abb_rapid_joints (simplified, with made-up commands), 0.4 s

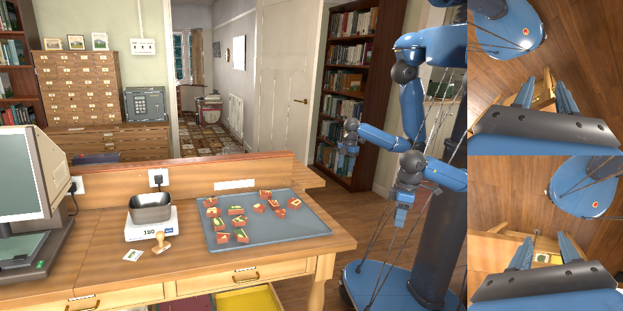R joints 11 -24 137 0 -113 -45, 270 -251 95, 0 0 -100, -57 82 0, 50. L joints 10 -24 137 0 -113 -39, 270 248 94, 0 0 -100, 49 87 0, 42. Torso joints 691. Base. Camera 859 1106 642, 0 -94 -34, -100 0 0
T_ROB_R: MoveAbsJ [10.7,-24.1,136.9,0.0,-112.6,-45.1], v10, fine, tool0;
T_ROB_R: g_MoveTo 50.0;
T_ROB_L: MoveAbsJ [9.7,-24.2,137.0,0.1,-112.7,-38.7], v10, fine, tool0;
T_ROB_L: g_MoveTo 42.1;
Set_torso [691.1];
Set_base [0.0,0.0,0.0];

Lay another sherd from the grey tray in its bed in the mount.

T_ROB_R: MoveAbsJ [10.9,-24.1,136.8,0.1,-112.5,-45.4], v80, fine, tool0;
T_ROB_L: MoveAbsJ [9.4,-24.2,137.0,0.0,-112.8,-38.5], v80, fine, tool0;
Set_base [-2.2,27.6,-0.4];
